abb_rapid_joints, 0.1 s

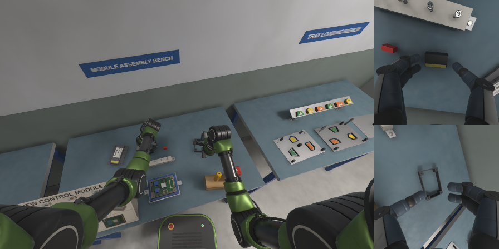R joints -11 0 108 14 -109 17, 521 -102 190, 58 16 -80, 81 -16 56, 38, tips 0 -28 129, 12 27 131, -12 27 131. L joints -5 22 56 -35 -97 -62, 558 243 51, 0 0 -100, -37 93 0, 62, tips 0 41 146, 12 -39 147, -12 -39 147. Torso joints 823. Base. Camera 107 -1 968, 58 -1 -82, -2 -100 0
T_ROB_R: MoveAbsJ [-11.2,-0.3,108.2,14.2,-109.3,17.4], vmax, fine, tool0;
T_ROB_R: g_MoveTo 37.9;
T_ROB_R: Set_thumb [0.0,-27.9,129.5];
T_ROB_R: Set_index [11.5,27.0,130.9];
T_ROB_R: Set_middle [-11.5,27.2,130.9];
T_ROB_L: MoveAbsJ [-4.8,22.3,55.9,-35.2,-97.3,-61.8], vmax, fine, tool0;
T_ROB_L: g_MoveTo 62.4;
T_ROB_L: Set_thumb [0.0,40.6,145.7];
T_ROB_L: Set_index [11.5,-39.0,146.8];
T_ROB_L: Set_middle [-11.5,-39.0,146.8];
Set_torso [822.8];
Set_base [0.0,0.0,0.0];

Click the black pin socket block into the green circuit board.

T_ROB_R: MoveAbsJ [-11.2,-0.3,108.3,14.2,-109.3,17.4], vmax, fine, tool0;
T_ROB_R: g_MoveTo 37.6;
T_ROB_R: Set_index [11.5,26.9,131.0];
T_ROB_R: Set_middle [-11.5,27.1,131.0];
T_ROB_L: MoveAbsJ [-4.9,23.0,53.6,-35.0,-96.0,-60.8], vmax, fine, tool0;
T_ROB_L: g_MoveTo 63.2;
T_ROB_L: Set_thumb [0.0,41.0,145.6];
T_ROB_L: Set_index [11.5,-39.1,146.7];
T_ROB_L: Set_middle [-11.5,-39.9,146.7];
Set_base [0.2,0.0,0.0];
